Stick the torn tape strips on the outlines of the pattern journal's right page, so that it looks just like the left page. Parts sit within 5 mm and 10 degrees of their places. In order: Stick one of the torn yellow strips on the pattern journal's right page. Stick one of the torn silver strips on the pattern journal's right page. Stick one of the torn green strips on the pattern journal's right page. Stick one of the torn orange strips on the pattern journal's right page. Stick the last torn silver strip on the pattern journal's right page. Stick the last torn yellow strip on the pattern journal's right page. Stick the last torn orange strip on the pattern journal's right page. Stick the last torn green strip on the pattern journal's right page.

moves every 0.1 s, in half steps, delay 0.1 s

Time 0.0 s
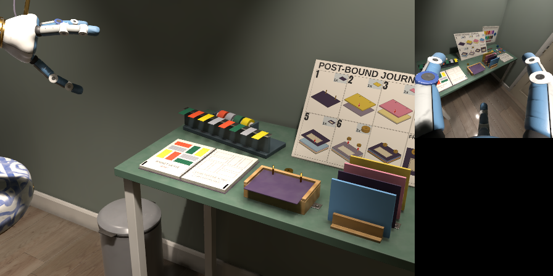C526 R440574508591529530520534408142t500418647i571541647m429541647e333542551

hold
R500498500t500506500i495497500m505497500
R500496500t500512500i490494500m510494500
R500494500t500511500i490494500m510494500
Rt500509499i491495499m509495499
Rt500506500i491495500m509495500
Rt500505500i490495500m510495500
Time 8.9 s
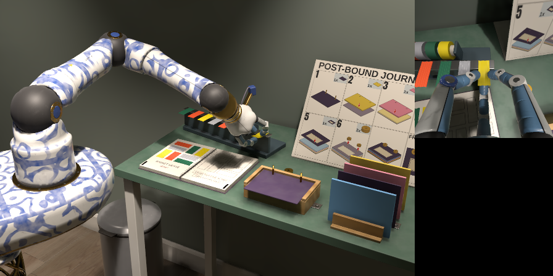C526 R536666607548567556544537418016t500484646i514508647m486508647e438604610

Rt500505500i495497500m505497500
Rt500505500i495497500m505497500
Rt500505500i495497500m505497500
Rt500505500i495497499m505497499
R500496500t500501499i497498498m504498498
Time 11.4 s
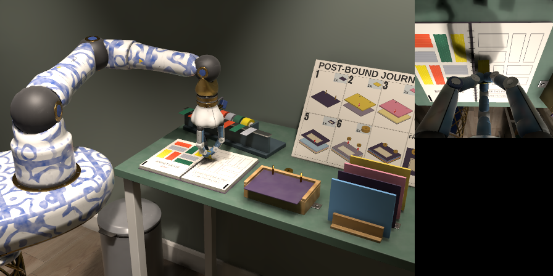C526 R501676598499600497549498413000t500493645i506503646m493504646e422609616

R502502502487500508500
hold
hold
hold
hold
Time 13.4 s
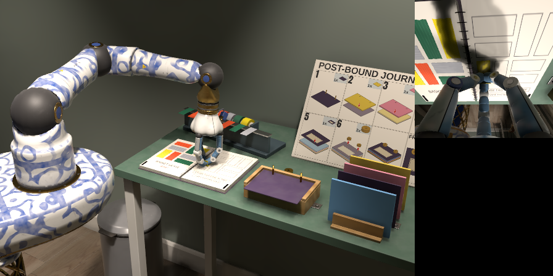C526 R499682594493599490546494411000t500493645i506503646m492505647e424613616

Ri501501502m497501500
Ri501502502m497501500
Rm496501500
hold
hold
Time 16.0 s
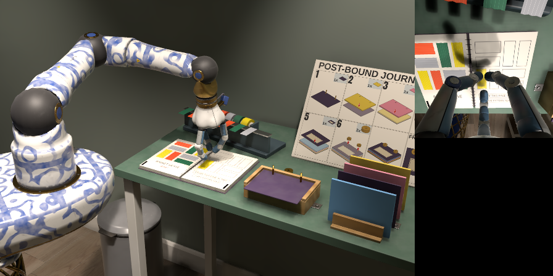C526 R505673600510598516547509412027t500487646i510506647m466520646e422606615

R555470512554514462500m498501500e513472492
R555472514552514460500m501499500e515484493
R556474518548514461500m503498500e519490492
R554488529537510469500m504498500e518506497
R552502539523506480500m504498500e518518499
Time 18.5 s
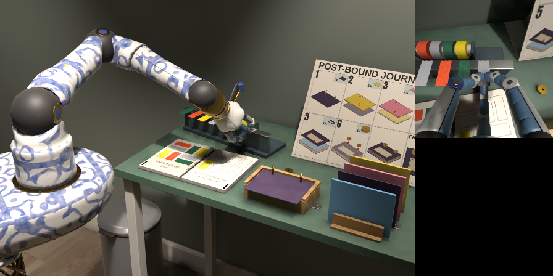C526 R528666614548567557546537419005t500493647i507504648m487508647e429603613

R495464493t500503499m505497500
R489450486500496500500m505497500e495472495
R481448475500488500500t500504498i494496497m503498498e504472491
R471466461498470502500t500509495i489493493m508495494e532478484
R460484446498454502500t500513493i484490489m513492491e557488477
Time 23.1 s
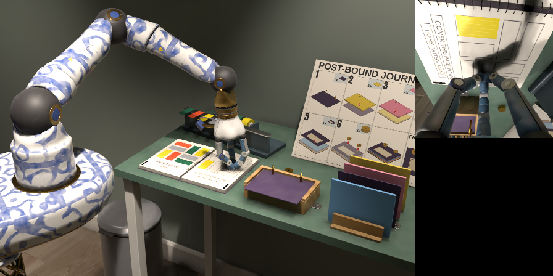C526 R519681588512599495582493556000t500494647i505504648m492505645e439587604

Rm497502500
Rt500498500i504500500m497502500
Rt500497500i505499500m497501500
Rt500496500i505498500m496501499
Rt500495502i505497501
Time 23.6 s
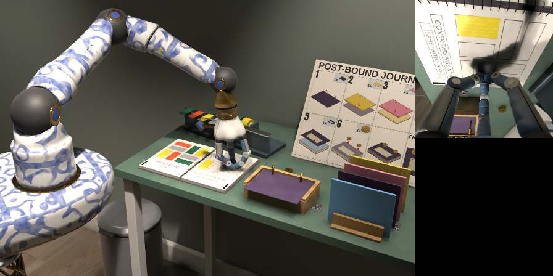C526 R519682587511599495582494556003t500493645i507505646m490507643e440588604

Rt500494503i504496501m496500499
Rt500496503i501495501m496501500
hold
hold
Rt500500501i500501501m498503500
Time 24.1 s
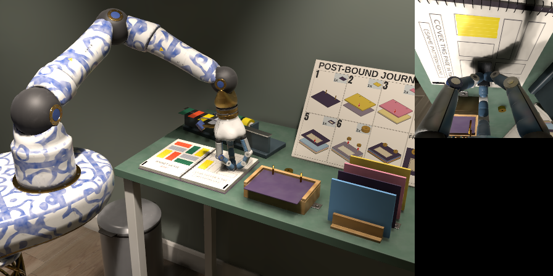C526 R520681588511599495582493556007t500492646i507503646m484508643e440588604

Rm498504499
Ri499502501m491510500
R500506500t500498502i499502501m490509500
Rm486508501
R500504498t500496502m489504501
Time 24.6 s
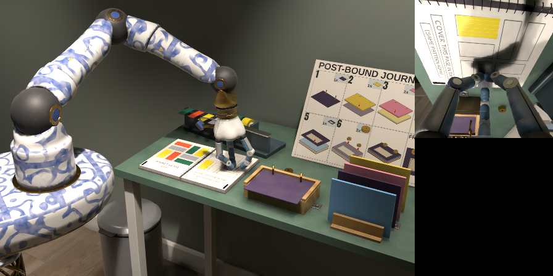C526 R519681588511599495582494556014t500493647i506505647m475517643e440587604

R500502498t500495502i501500500m494501501
R502496500t500494502
R498490500501500504500
R487490508506508511500t500502498i500499499
R476496514509518517500t500504498i500499500m500500501
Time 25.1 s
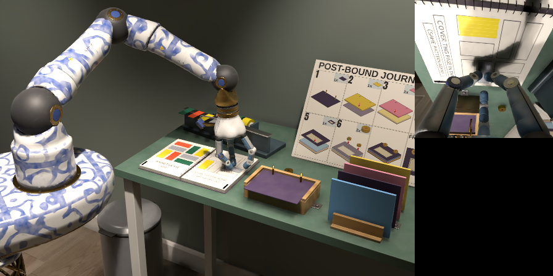C526 R519680588509599495583495556023t500488648i507505647m467519644e440587604

R480508514509514517500m500500502e513506496
R491516506506506511500
R498514500
hold
Ri500499500m501498501
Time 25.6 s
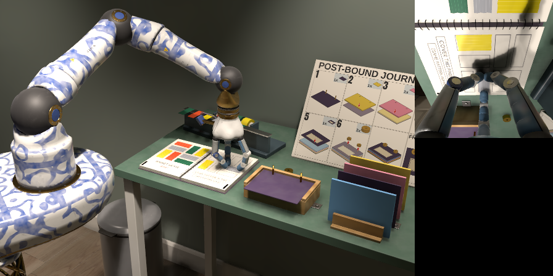C526 R516682590500600500587500549021t500492647i507504647m467520646e443587602

hold
R500502500500500502500
R500478500503508506500m500499500
R501456504508520511500t500499500i500501500m499501500
R500454512513536516500t500492500i507504500m495503500
R500468520516550520500t500484500i514508500m492505500e525494481
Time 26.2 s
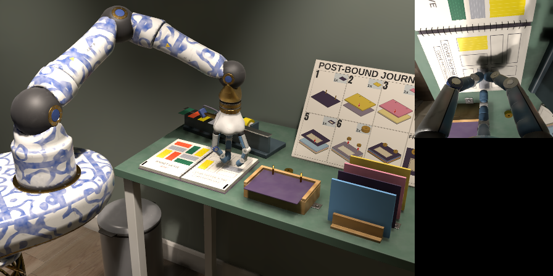C526 R515676591495600504592503540022t500491647i507505647m467519647e444585601

R500480524520560521500m495503500e523498484
R498484525524562518500t500492500m498501500
R496484525525564516500m502499500
R496486525527564513500m503498500
R494486525528564509500m504498500e492474489
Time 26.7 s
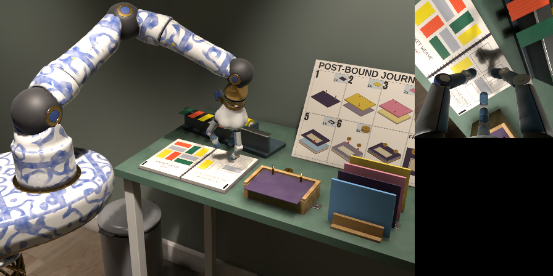C526 R514671598488595528598515489046t500476647i521512647m462522647e448582596

R494484525529564505500m504498500e481470495
R492484526531566503500m504498500e471466497
R494486525530566499500m504497500
R493488528528564495500m504497500
R493486528527562491500m504497500e446464504
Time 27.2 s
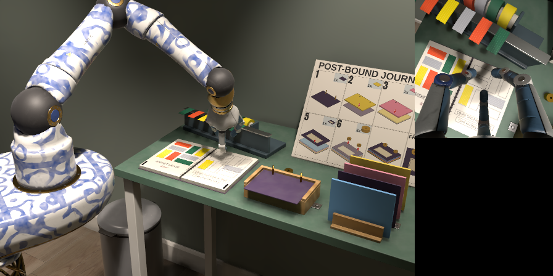C526 R514667606511584554577527442042t500476647i521512647m467519647e443574594

R492486526525562489500m504498500e439472511
R495490527522560488500m504498500e436482518
R509500537518544489500m504498500
R527508548512526490500m505498500
R535512547507512493500m505497500
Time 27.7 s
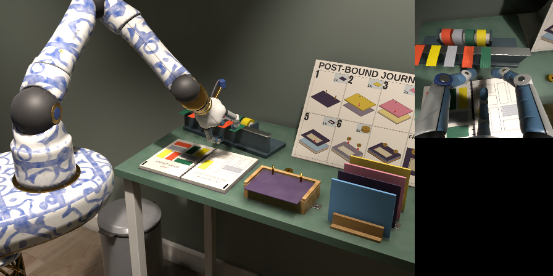C526 R515665614544569557546537419037t500476647i521512647m473515647e430568597

R527508536m504497500
R516502520m503498500
Rm502499500
R500500502
hold
R500500502t500503500i497498500m503499500
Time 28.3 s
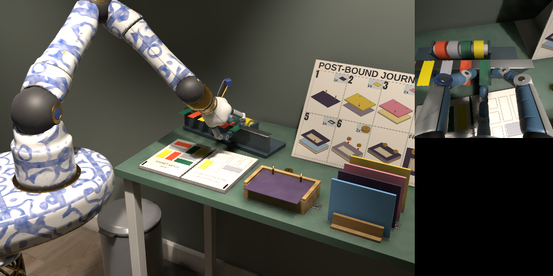C526 R520666620548567557545537419033t500476647i521512647m479512647e430572600

R502500502t500505500i495497500m504497500
R506502499t500505500m504497500
Rt500505500i495497500m505497500
R502500500t500505500i495497500m505498500
Rt500505500i495497500m505498500
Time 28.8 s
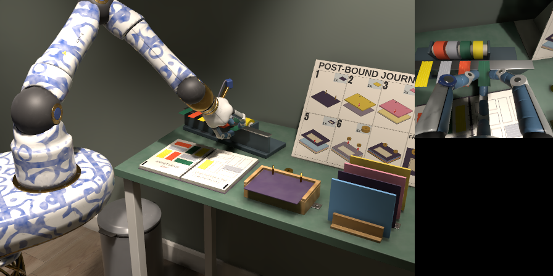C526 R521667621547567557545537419020t500482647i515509647m484509647e431573600

Rt500505500i495497500m505497500
Rt500505500i495497500m505497500
Rt500505500i495497500m505497500
Rt500505500i494496500m505497500
Rt500506499i495497499m505497499
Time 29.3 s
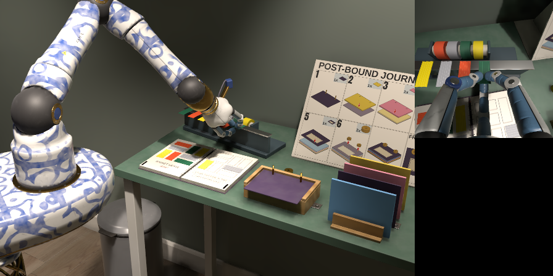C526 R521667621548567557545537419005t500490647i508505648m491506647e431573600

Rt500501500m506497500
R500498500t500504498i494497496m506496496
R500484498t500507496i490495493m510494493
R497466494t500509495i489494493m511493492
R490452490500498500500t500508496i490495494m511494493
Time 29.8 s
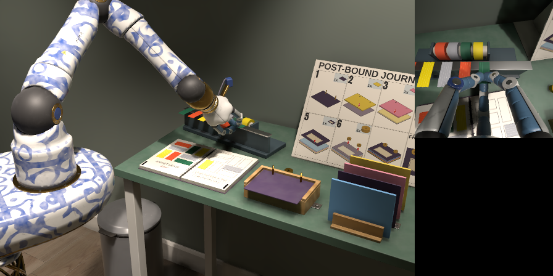C526 R521664620548567557545537419000t500492647i506503647m492504647e430572599

R489454484498496500500t500508496i489494494e482464477
R496482466493490505500e507484482
R508520452488484510500t500509496i488493493m512493493
R530558452482478513500t500510495i486493492m513492492
R543578460477478518500t500509495i488493492m512493492
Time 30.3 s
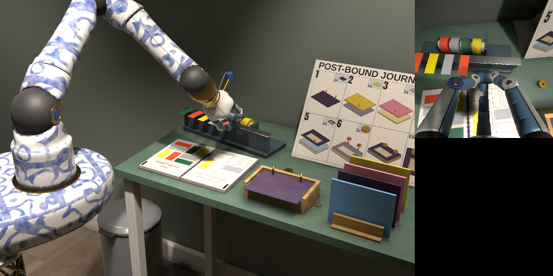C526 R520661612540573556550534420000t500493647i506503647m492504647e431566595

R527566471469486522500t500510495i487493492m513492492e551556513
R502540477463494523500t500511494i485492490m515492490e510540521
R489518486458498524500e492534526
R494510491456500526500e495540527
R497506496456500526500e503548526
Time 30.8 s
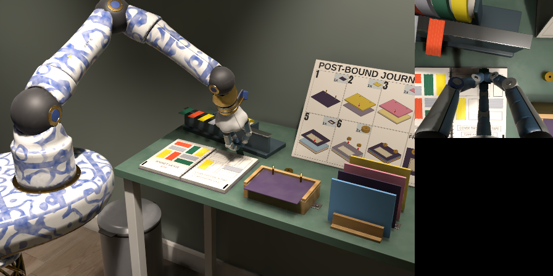C526 R523674605518593533552519417000t500493646i505503647m493504647e441578598

R497504496458500526500
R498504498460500524500t500509495i487493492m513493492
R500506498463500523500t500508496i488493493m512493493
R500506500471500519500t500507496i490494494m511494494
R502504500478500514500
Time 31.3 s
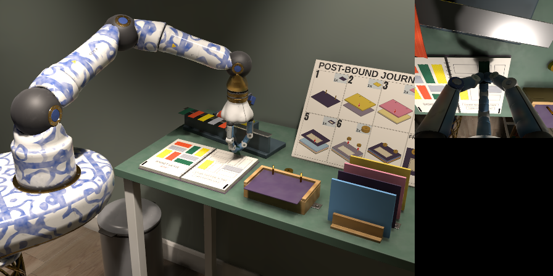C526 R522675603498600497549499413000t500493646i506503647m492504647e445591603

R500502500
hold
R500498502500500500500
R500498500
R500500498
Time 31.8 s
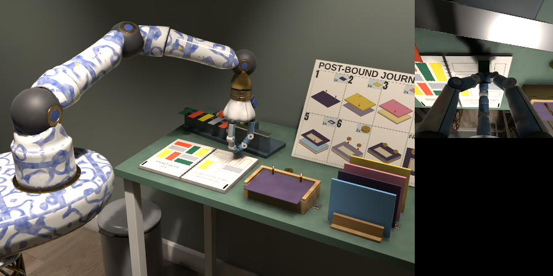C526 R522675603493599490549494413000t500493646i506503647m492504647e448596603

R499502492
R499506486
R497510482
R493512485
R494514491e493510507
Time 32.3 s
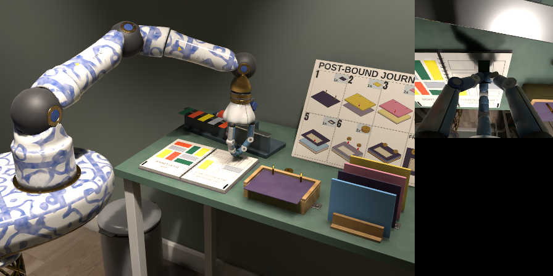C526 R522677600493599490549494413000t500493646i506503647m492504647e448596602

R495516495e495512507
R497520496
R500522498
R500514498
Rt500508496i489494493m512494493
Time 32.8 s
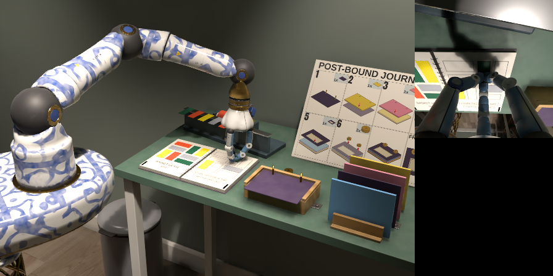C526 R521681599494599490549494413000t500493646i505503646m492504647e447598603

Rt500509495i488493492m513493491
Rt500510494i486492491m515492490
Rt500499500i499500500m497502500
Ri500500501
hold
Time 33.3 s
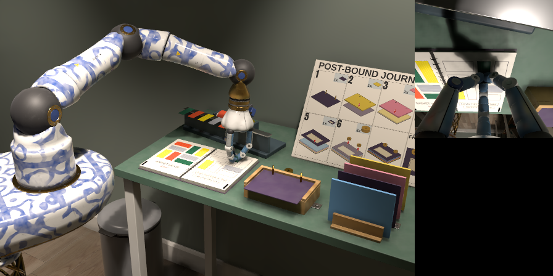C526 R521681599494599490549495413000t500492646i505503646m491504647e447598603

Rm497502500
Rm497502500
Ri501500501m497502500
Rm497502500
Rm497503500
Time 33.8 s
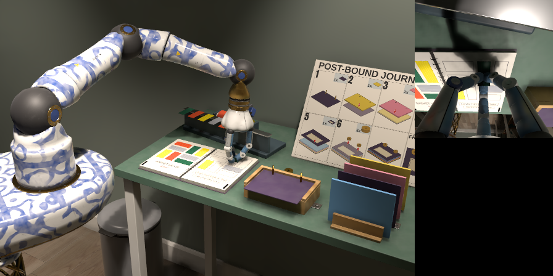C526 R521681599494599490549495413004t500492646i505503646m486507648e447598603

hold
hold
Rm491505498
R500506500i501500500m490505498
R500504500m487507500
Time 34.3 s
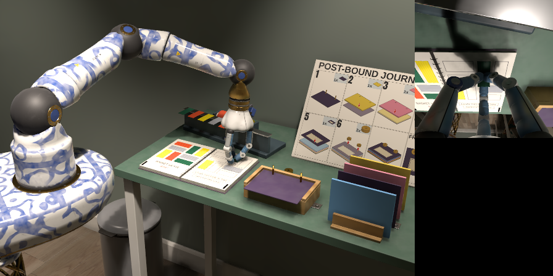C526 R521681599494599490549495413009t500492646i505503646m480511646e447598603

R500502500m489506502
R500494500t500500501
R500486502502500498500m496503500
R508488513509500492500t500501500i500500499
R514496522516500489500i500500499
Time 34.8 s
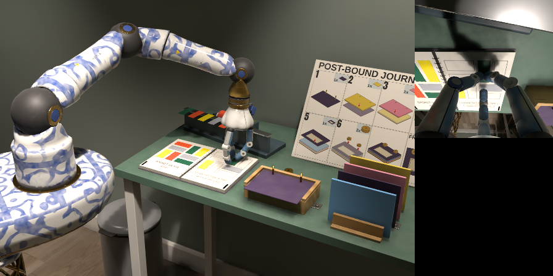C526 R521680600495599491549495413020t500491647i507504647m468518647e447597603

R511508518517502491500i500500499
R505516507511502494500i500499500
R502514502i500500501
R500506500
Ri499499500
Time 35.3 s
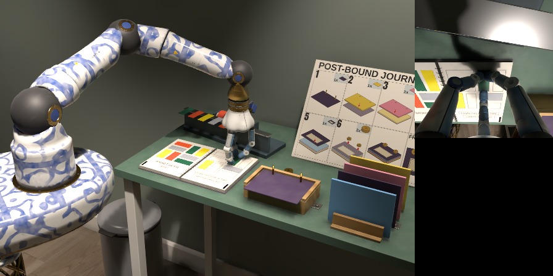C526 R523681603500600501548500413021t500492647i507504647m467518647e446594603

Rm501501500
R500500500502498500500
R498478502508500497500
R493452507515502491500t500499500i501500500m499500500e471456499
R475444519529506481500t500491500i508504500m495502500e445430500
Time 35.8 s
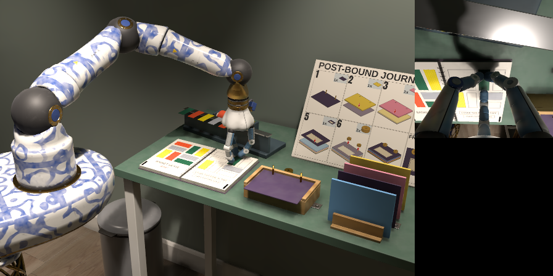C526 R523679604502600504548503413020t500492647i507504647m468519646e446593603

R457454530542510472500t500484500i514508500m492504500e426410493
R446462536550514464500m495503500e418402482
R442466539552514462500i508505500m498501500e424410473
R442472537550514462500m502499500e431434478
R450478538546514463500m503498500e438470497
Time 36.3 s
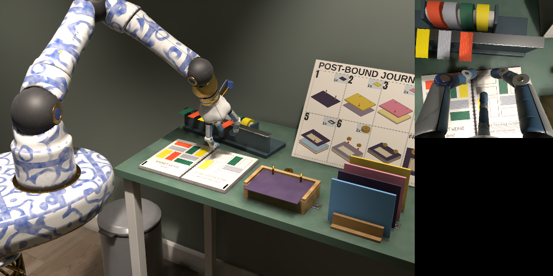C526 R512668614531586542544526414046t500476647i520512647m462522646e428571600

R482490544533510472500m504498500
R513502550521506482500m504498500
R529508546511502492500m504498500
R526508534505500495500m504498500
R516502520m505497500
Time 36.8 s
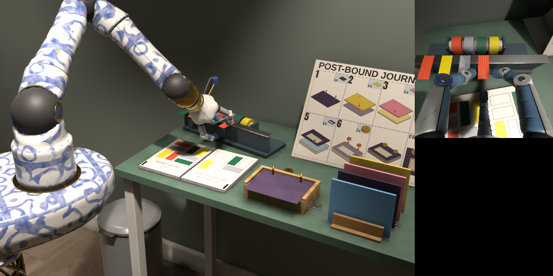C526 R511666625547568556545537418042t500476647i521512647m467519647e421571602

Rm505497500
Rm505497500
Rm504498500
Rt500504500i497498500m502499500
R502502502t500506500i495497500m504498500
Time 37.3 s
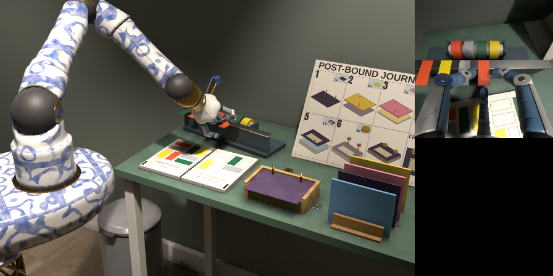C526 R513666627548567557545537419037t500476647i521512647m473515647e421573603

Rt500506500m504498500
Rt500506500i495497500m504497500
R500500500t500506500i495497500m504497500
Rt500506500i495497500m504497500
Rt500506500i495497500m504498500
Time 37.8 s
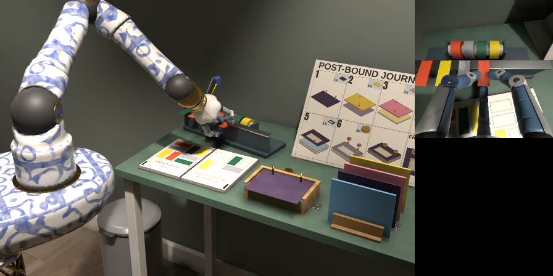C526 R513667627548567557545537419021t500485647i514508647m478512647e422573603

Rt500506500i495497500m504498500
Rt500506499i495497499m504498500
Rt500506499i495497499m504498500
Rt500504500i495497500m504498500
Rm505498500
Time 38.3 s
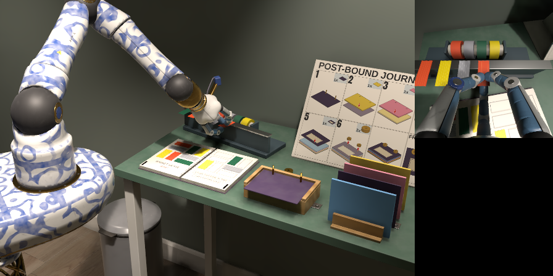C526 R513667627548567557545537419007t500494647i508505647m484509647e422573603

R500496500i496497499m505497500
R497482496500500502500m505497500
R493464493m505497500
R487450484m505497500
R479448471500498500500t500505498i494496497m504497498
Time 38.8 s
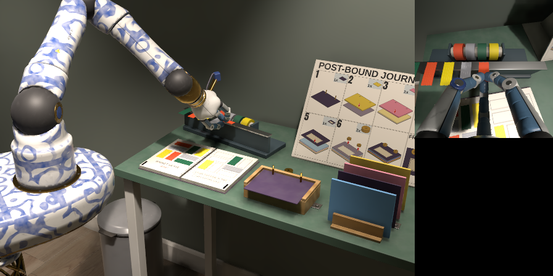C526 R512662626547567557545537419002t500494648i507505648m490506648e421570601

R471472440496494503500t500509496i489493494m507495495
R475510417491488508500t500512493i485490490m512493491e521484480
R507550405486482513500t500513492i483489488m514492490e569524500
R538576408480480516500t500513493e603554510
R531576413473484519500m513492492e587550507
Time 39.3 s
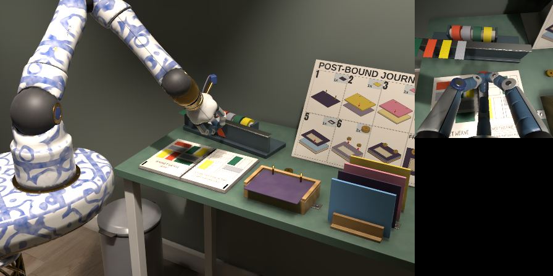C526 R509663608538573556551534421000t500495647i505505648m492505646e424564595

R499554429467490522500i484489489e540530505
R484528454462496525500e500518512
R490514477456498528500e486522523
R496506491452498529500e483536531
R497504496450500529500
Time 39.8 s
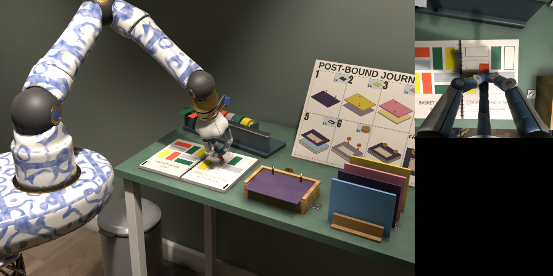C526 R509674594517594531550519416000t500495647i505505648m492505646e434573598

R498506500452500527500
R500506502456500526500
R500506500465500521500
R500504500474500515500
R500502502487500508500
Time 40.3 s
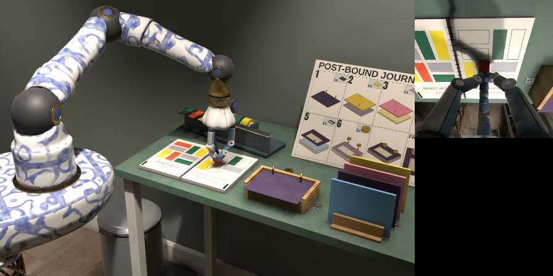C526 R508676592496600494548496412000t500495647i505505648m492505646e435586605

hold
hold
R498500500500500500500
R498500498
R495502495500496500500
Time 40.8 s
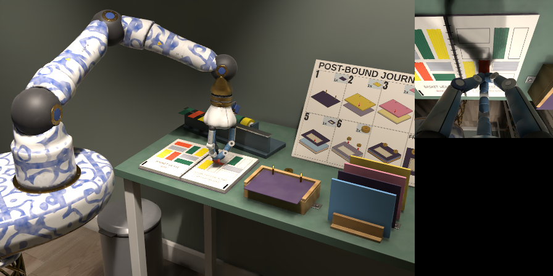C526 R508676592493599490548494413000t500495647i505505648m492505646e436589606

R491506494500492500500
R490510492
R492514489
R494516489
R497516492
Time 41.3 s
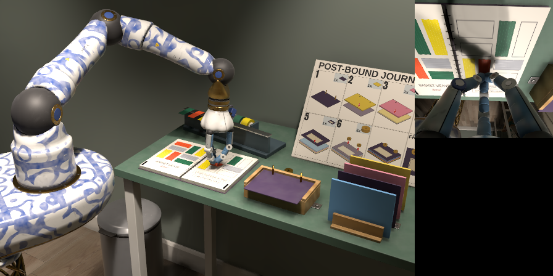C526 R506678590493599489551494414000t500495647i505505648m492505646e435589606

R497518496
R497518496
R498516498
R500514498500500500500
hold
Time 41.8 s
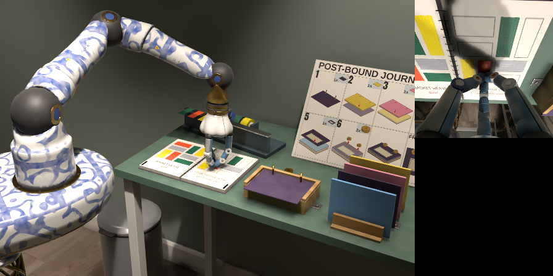C526 R506681590494599489551494414000t500495647i505504648m492505645e435589607

hold
Rt500497500i503500500m497502500
hold
Ri502500500m497502500
R498508500i501500500m497502500
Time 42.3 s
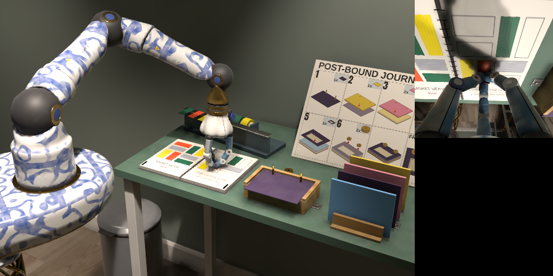C526 R506681589494599490551494414001t500493647i506504647m490505645e436590607

Rt500498500i501500500m497502500
Rt500497500i502500500m497503500
Rt500496500i502499500
Rt500496500m498503499
Rt500496502i503499501m498503500
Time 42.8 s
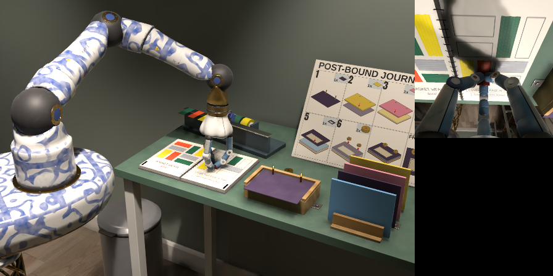C526 R506682590494599490551494414006t500492646i507504646m486508645e435590607

hold
hold
Rt500501502i500499502m491505498
R500504500m491504498
R500504500t500502502i500499502m488506500
